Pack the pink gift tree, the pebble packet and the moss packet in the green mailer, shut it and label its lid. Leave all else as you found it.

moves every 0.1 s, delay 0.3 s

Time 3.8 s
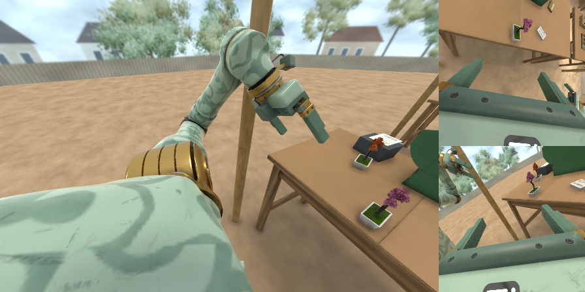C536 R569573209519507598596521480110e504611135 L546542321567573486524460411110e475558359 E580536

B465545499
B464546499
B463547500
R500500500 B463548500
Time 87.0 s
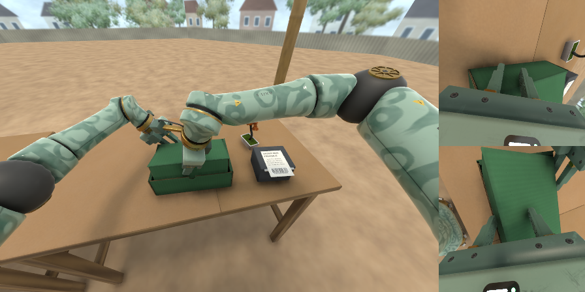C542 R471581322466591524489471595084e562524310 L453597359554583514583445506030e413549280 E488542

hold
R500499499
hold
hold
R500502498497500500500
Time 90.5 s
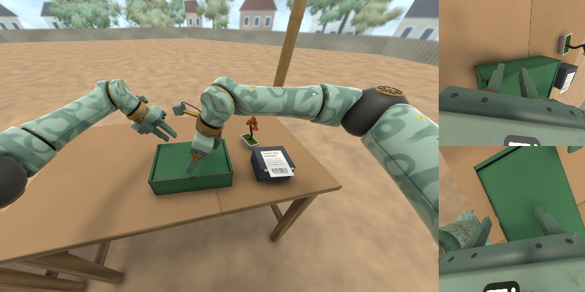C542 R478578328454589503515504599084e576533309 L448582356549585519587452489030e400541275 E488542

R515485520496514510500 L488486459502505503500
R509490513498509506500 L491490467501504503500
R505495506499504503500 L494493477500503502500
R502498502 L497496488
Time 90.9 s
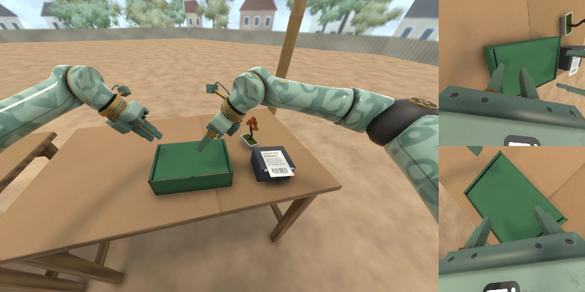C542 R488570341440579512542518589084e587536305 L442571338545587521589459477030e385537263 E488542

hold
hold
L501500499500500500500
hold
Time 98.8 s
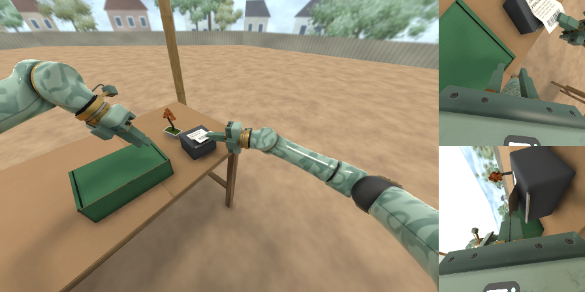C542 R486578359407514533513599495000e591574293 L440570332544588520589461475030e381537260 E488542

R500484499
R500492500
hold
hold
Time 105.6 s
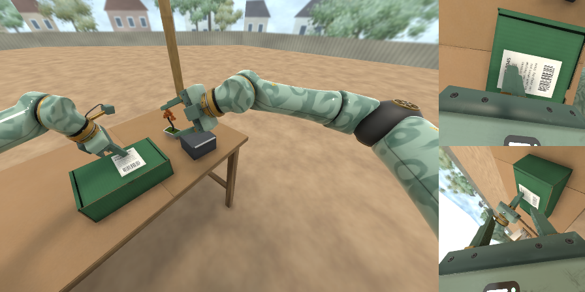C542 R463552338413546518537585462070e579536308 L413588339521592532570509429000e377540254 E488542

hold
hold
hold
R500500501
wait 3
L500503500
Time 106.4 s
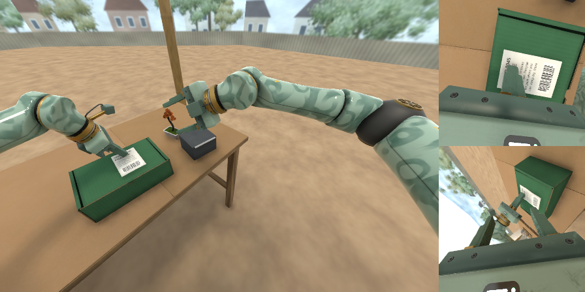C542 R463551339413546518537585462070e580536308 L413588339521592532570509429000e377540254 E488542

hold
L500500499
L501495498
L505490493
R500499499 L511487486500501500500
L513495483500502500500
L512505485
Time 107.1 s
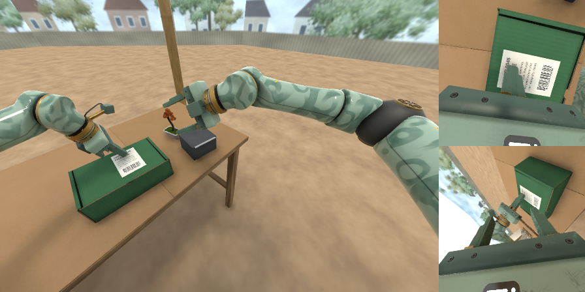C542 R463552339413546518537585462070e580536308 L414586338521592532570509429000e376539253 E488542

L508511491
L503510496
L500502499
L501493498
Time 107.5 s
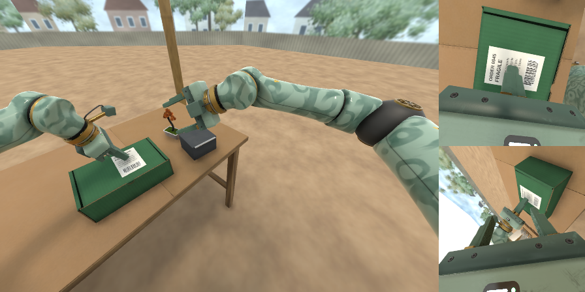C542 R463552339413546518537585462070e580536308 L419588332521593531568509428000e375540251 E488542

L507489492
L513488486
L515495483
L514504484
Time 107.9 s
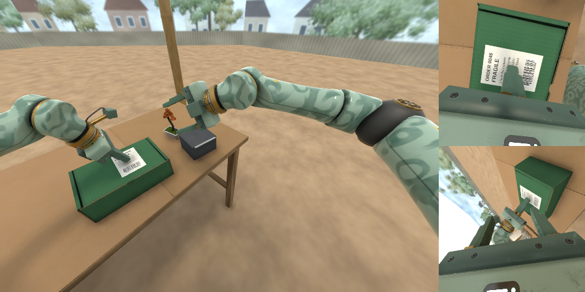C542 R463552339413546518537585462070e580536308 L420586331522592531569508428000e374540250 E488542

L509511489
L504512495
L501504499
L500495500
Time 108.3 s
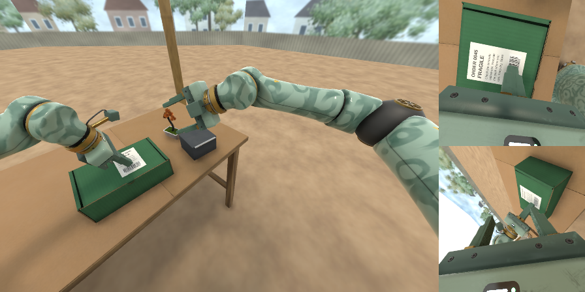C542 R463552339413546518537585462070e580536308 L425587325522592531569509428000e373540248 E488542

L500488500
L500486499
L500491499
hold
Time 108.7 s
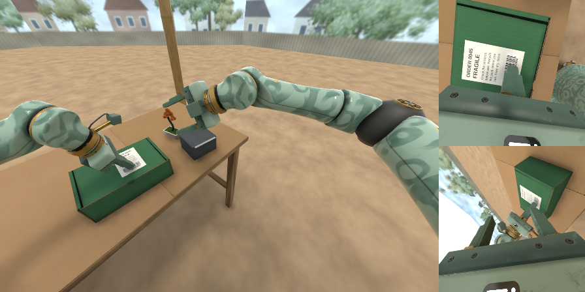C542 R463552339413546518537585462070e580536308 L425585325522592531568508428000e373540248 E488542

L500499500
hold
hold
hold
L498492497
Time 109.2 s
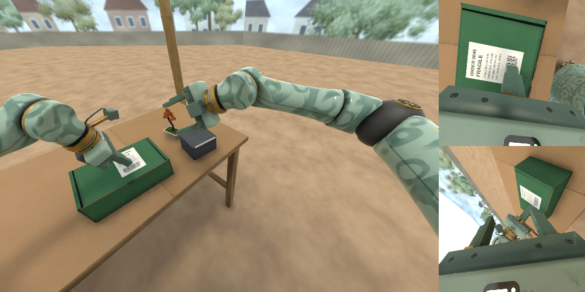C542 R463552339413546518537585462070e580536308 L425584325522592531568508428000e373539248 E488542

L494483493
L488474486
L483470478500500500510
L478470469500500500509
L475474461500500500522
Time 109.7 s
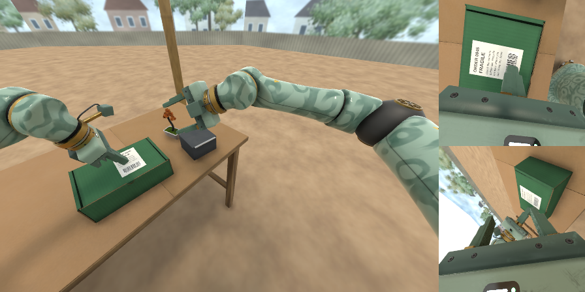C542 R463552339413546518537585462070e580536308 L423578322522592531568508428000e371536245 E488542

L473478456
L472480455500500501521
L473482457
L475483459499501500530
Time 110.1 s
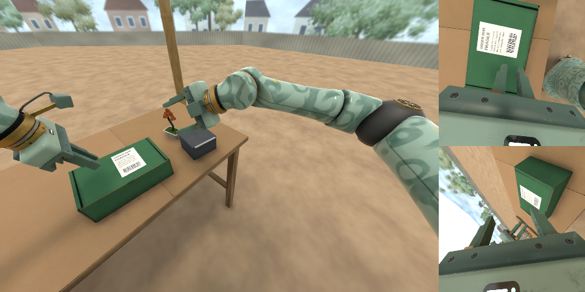C542 R463552339413546518537585462070e580536308 L413566307522592532569509428024e365533229 E488542

L481487468
L487492478499500500500
L494496489
hold
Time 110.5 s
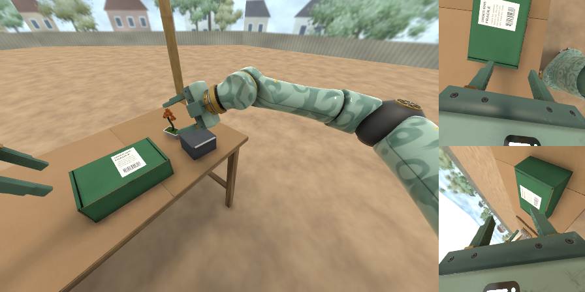C542 R463552339413546518537585462070e580536308 L403560291522592532568509427070e362532212 E488542

hold
hold
hold
hold
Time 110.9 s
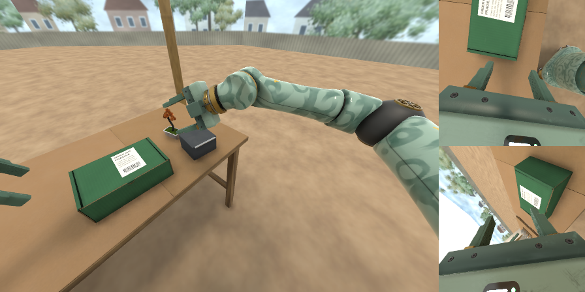C542 R463552339413546518537585462070e580536308 L401559289522592532568509428070e362532209 E488542

hold
hold
hold
hold
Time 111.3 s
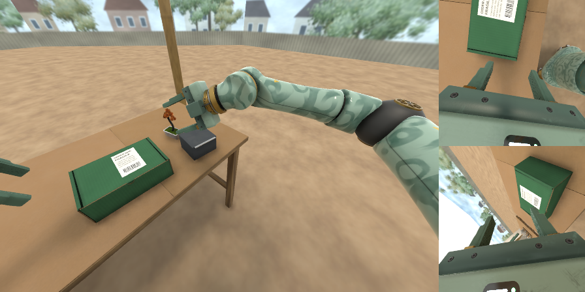C542 R463552339413546518537585462070e580536308 L401559289522592532568509428070e362532209 E488542

hold
hold
hold
hold
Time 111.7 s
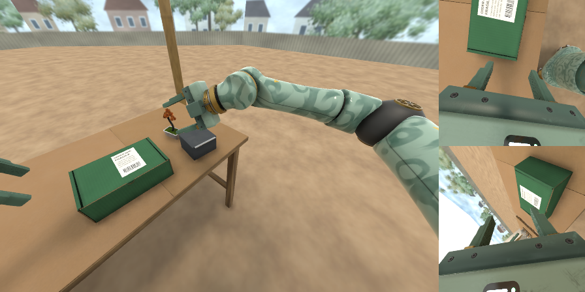C542 R463552339413546518537585462070e580536308 L401559289522592532568509428070e362532209 E488542

done
